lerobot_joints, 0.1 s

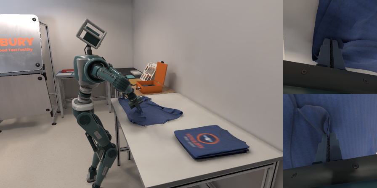R joints 69 75 -107 136 -152 63 -5, 358 -280 37, 47 -3 -88, 88 -9 47, 3. L joints 70 48 -98 121 -113 78 71, 345 168 22, 0 0 -100, -9 -100 0, 3. Torso joints 422. Base. Camera -135 -1533 581, 35 89 -28, 93 -37 -1
{"right_j1.pos": 69.3, "right_j2.pos": 75.0, "right_j3.pos": -107.2, "right_j4.pos": 135.8, "right_j5.pos": -151.7, "right_j6.pos": 63.3, "right_j7.pos": -4.6, "right_grip.pos": 3, "left_j1.pos": 70.2, "left_j2.pos": 48.2, "left_j3.pos": -97.8, "left_j4.pos": 120.8, "left_j5.pos": -113.2, "left_j6.pos": 78.1, "left_j7.pos": 70.8, "left_grip.pos": 3, "t1.pos": 422.4, "forward.pos": 0.0, "left.pos": 0.0, "turn_left.pos": 0.0}

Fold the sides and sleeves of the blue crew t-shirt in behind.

{"right_j1.pos": 71.4, "right_j2.pos": 74.8, "right_j3.pos": -106.0, "right_j4.pos": 135.4, "right_j5.pos": -146.2, "right_j6.pos": 64.3, "right_j7.pos": -7.6, "right_grip.pos": 1, "left_j1.pos": 70.8, "left_j2.pos": 48.4, "left_j3.pos": -97.2, "left_j4.pos": 121.0, "left_j5.pos": -112.2, "left_j6.pos": 78.7, "left_j7.pos": 70.4, "left_grip.pos": 5, "t1.pos": 422.4, "forward.pos": -0.1, "left.pos": -0.1, "turn_left.pos": 0.0}
